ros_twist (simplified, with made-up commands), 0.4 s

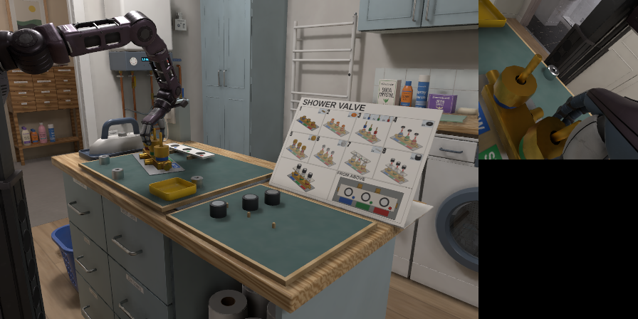R 238 -483 92, 0 0 -100, -58 81 0, 45, tips 12 10 105, 20 69 106, 5 68 105, -8 36 47, -18 35 43. Base. Camera -1058 -428 372, 93 -26 -27, -27 -96 0

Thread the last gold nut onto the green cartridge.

twist: {linear: {x: 0.002, y: 0.001, z: 0.000}, angular: {x: 0.00, y: 0.01, z: -2.06}}
gripper: {position: 0.030}
thumb: {thumb_x: 0.000, thumb_y: 0.000, thumb_z: 0.000}
index: {index_x: 0.000, index_y: 0.000, index_z: 0.000}
middle: {middle_x: 0.000, middle_y: 0.000, middle_z: 0.000}
ring: {ring_x: 0.000, ring_y: 0.000, ring_z: 0.000}
little: {little_x: 0.000, little_y: 0.000, little_z: 0.000}
cmd_vel: {linear: {x: 0.000, y: 0.000}, angular: {z: 0.000}}
